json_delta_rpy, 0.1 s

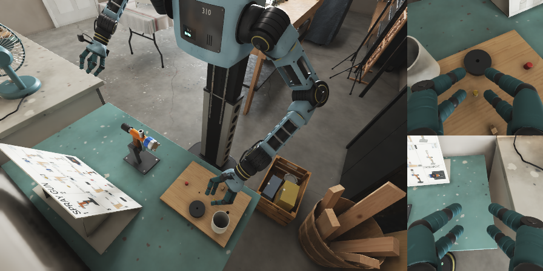R 379 -440 1070, 71 3 -71, 3 -100 -1, 36, tips 19 -26 131, 19 26 131, -19 26 131, -19 -26 131. L 409 335 877, 65 -28 -70, -39 -92 0, 25, tips 19 21 131, 19 -21 131, -19 -21 131, -19 21 131. Base. Camera 677 471 1559, -53 -40 -75, -64 77 4

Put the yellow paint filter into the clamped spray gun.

{"right": {"grip": 0.33}, "left": {"position": {"x": 1.1, "y": -0.8, "z": -4.6}, "grip": 0.23}}
